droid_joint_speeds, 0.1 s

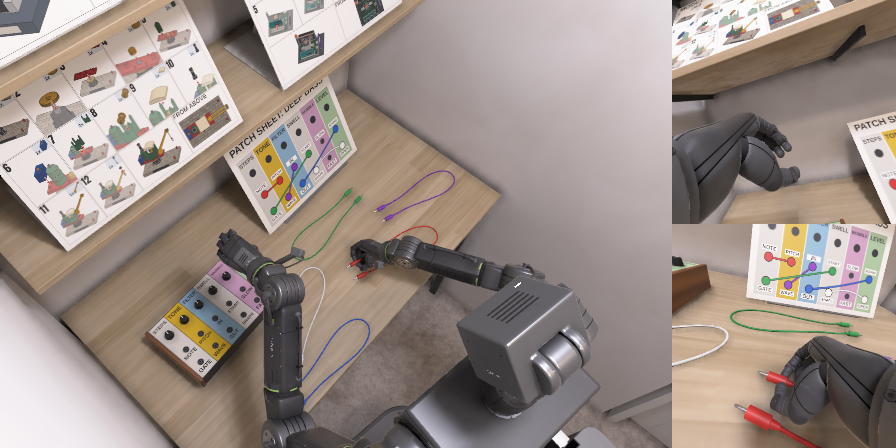R joints 19 33 -42 75 35 -28 47, 548 -186 798, 8 47 -88, 99 -17 0, 1, tips 14 28 90, 15 47 91, 5 37 55, -8 34 50, -18 34 45. L joints 30 12 -27 107 -14 -65 64, 640 110 1127, 63 -26 -74, -76 -43 -49, 22, tips 13 -22 104, 18 -57 105, 3 -57 105, -10 -57 102, -23 -59 92. Torso joints 843. Base. Camera 93 349 2187, 37 -35 -86, -62 -78 6

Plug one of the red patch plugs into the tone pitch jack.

[-0.01, 0.01, 0.02, 0.07, -0.03, -0.06, 0.03, 1.00, 0.000, 0.000, 0.000, 0.000, 0.000, 0.000, 0.000, 0.010, -0.005, 0.001, 0.009, -0.016, -0.002, 0.011, -0.005, 0.00, 0.00, 0.00, 0.00, 0.00, 0.00, 0.00, 0.73, 0.000, 0.000, 0.000, 0.000, 0.000, 0.000, 0.000, 0.000, 0.000, 0.000, 0.000, 0.000, 0.000, 0.000, 0.000, 0.000, 0.000, 0.000, 0.00]
